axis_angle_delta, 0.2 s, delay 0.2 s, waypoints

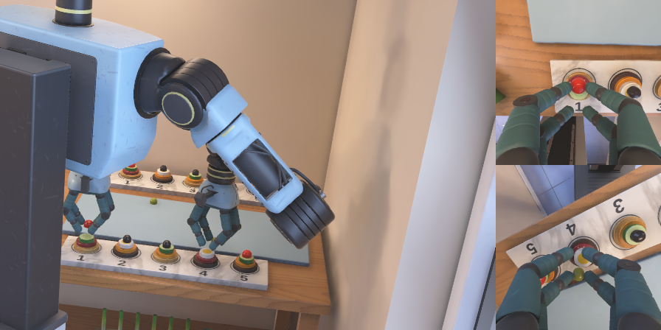R 318 -179 72, -7 -1 -100, -1 100 -1, 9, tips 19 -14 130, 19 12 130, -19 15 130, -19 -15 130. L 207 61 70, 1 0 -100, 43 -90 0, 16, tips 19 16 130, 19 -16 131, -19 -14 130, -19 14 130. Base. Camera -997 -836 804, 85 39 -35, 45 -88 13

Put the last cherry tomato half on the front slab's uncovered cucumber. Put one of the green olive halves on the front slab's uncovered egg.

right position: -1.6 0.8 -1.6; rotation: 0.38 0.35 0.86 1.6; thumb: 0.0 0.0 0.0; index: 0.0 -0.1 0.0; middle: 0.0 -0.2 -0.1; ring: 0.0 0.2 -0.1
left position: -1.5 -1.0 -1.6; rotation: -0.35 0.52 0.78 0.8; gripper: 0.1; thumb: 0.0 -0.1 0.0; index: 0.0 0.3 -0.1; middle: 0.0 -0.2 0.1; ring: 0.0 0.2 0.1
base: 0.1 0.0 0.0
